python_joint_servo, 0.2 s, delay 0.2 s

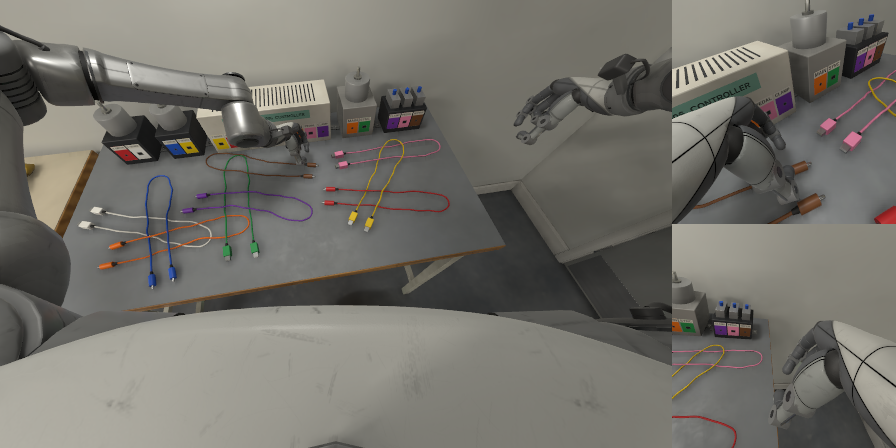R joints 9 75 13 115 -106 76 -134, 524 -395 1051, 9 33 -94, 97 -26 0, 13, tips 16 30 122, 18 71 124, 7 47 80, -11 43 72. L joints 82 56 -98 99 -124 28 -94, 633 92 867, -5 -40 -91, -99 12 1, 13, tips 16 -30 122, 18 -71 123, 7 -47 80, -11 -43 72. Torso joints 705. Base. Head 0 62. Camera 119 -2 1384, 47 0 -88, 0 -100 0
right.servo_j([0.158, 1.316, 0.227, 2.004, -1.847, 1.322, -2.331])
right.gripper.move(0.013)
right.move_thumb(0.016, 0.030, 0.122)
right.move_index(0.018, 0.071, 0.124)
right.move_middle(0.007, 0.047, 0.080)
right.move_ring(-0.011, 0.043, 0.072)
left.servo_j([1.439, 0.972, -1.709, 1.723, -2.170, 0.482, -1.636])
left.gripper.move(0.013)
left.move_thumb(0.016, -0.030, 0.122)
left.move_index(0.018, -0.071, 0.123)
left.move_middle(0.007, -0.047, 0.080)
left.move_ring(-0.011, -0.043, 0.072)
torso.move(0.705)
base.move(0.000, 0.000, 0.000)
head.move(-0.001, 1.081)

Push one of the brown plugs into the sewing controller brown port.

right.servo_j([0.156, 1.316, 0.229, 2.005, -1.847, 1.322, -2.331])
right.move_thumb(0.016, 0.029, 0.122)
right.move_middle(0.007, 0.047, 0.081)
right.move_ring(-0.010, 0.043, 0.072)
left.servo_j([1.341, 0.906, -1.661, 1.681, -2.298, 0.501, -1.574])
left.move_ring(-0.010, -0.043, 0.071)
